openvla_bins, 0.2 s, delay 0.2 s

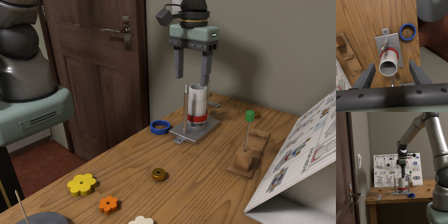R 58 -87 599, 0 89 45, -71 -31 63, 70. Camera 349, 0 -89 -46

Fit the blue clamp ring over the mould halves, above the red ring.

102 140 134 127 166 147 169
